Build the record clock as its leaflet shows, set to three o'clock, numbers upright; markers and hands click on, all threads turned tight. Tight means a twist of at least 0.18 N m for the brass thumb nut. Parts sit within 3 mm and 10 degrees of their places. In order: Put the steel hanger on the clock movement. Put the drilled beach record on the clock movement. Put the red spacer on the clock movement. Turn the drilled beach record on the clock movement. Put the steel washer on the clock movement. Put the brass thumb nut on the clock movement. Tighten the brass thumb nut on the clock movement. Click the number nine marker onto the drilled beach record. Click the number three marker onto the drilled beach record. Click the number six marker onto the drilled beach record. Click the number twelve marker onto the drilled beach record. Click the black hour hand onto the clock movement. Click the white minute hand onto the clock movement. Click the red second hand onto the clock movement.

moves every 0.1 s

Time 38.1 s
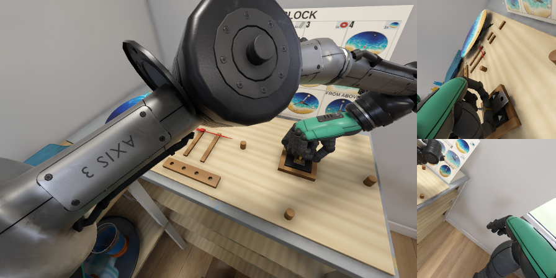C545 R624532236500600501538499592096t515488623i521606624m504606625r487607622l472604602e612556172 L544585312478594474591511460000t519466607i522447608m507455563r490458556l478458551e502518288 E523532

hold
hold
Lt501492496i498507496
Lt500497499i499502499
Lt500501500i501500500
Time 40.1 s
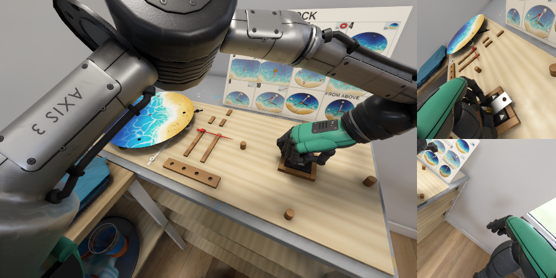C545 R624532236500600501538499592096t515488623i521606624m504606625r487607622l472604602e612556172 L545586312499600499590500456014t517474607i517432608m506457576r490460566l479461559e490509295 E523532

L500500500502501498500
Lm500500499
hold
Lt499503500i499498500
L499501500500497500500e500506504
L499503500500495500500e502510504
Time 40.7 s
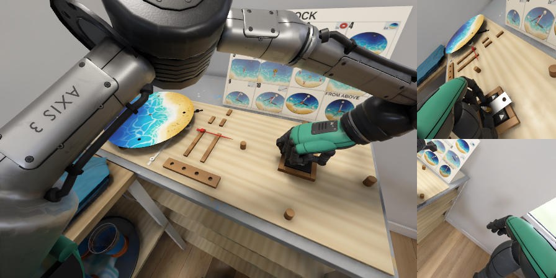C545 R624532236500600501538499592096t515488623i521606624m504606625r487607622l472604602e612556172 L545586313500600500590500457017t517476606i517431608m506457574r490460566l479461560e490509296 E523532

L500505501500496500500e500510504
L500505501e500509504
hold
L500501499
hold
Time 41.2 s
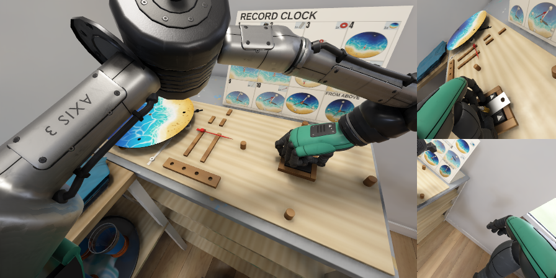C545 R624532236500600501538499592096t515488623i521606624m504606625r487607622l472604602e612556172 L545588313500600500592500460018t517476607i517430608m506457574r490460566l479461560e490513298 E523532

hold
Lt501497500i501503500
Lt501495500i501505500
hold
Lt500497500i500505500
Lt500498500i500505500
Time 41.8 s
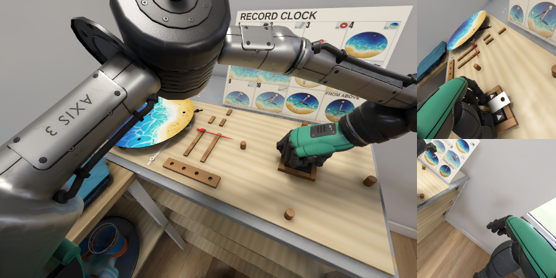C545 R624532236500600501538499592096t515488623i521606624m504606625r487607622l472604602e612556172 L545588313500600500592500460010t517472607i518436607m506457574r490460566l479461560e490513298 E523532

Lt499503500
Lt500501499i500501500
Lt500498498i500502499m500500498r500500498l500499498
Lm500500497r500500497l501500497
Lt500497499i500503499m500500497r500500497l501500497
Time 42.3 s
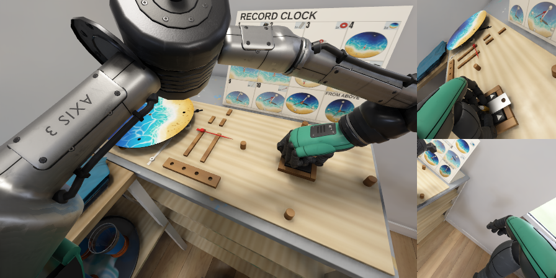C545 R624532236500600501538499592096t515488623i521606624m504606625r487607622l472604602e612556172 L545588313500600500592500460010t517472606i518437607m506457572r490460564l479461557e490513298 E523532

Lm500500497r500500497l500500498
Lm500500497r500500497l500499498
Lm500500497l500499498
Lt500498499i500503499
Lt500499500i500501500m500500501r500500501l500500501
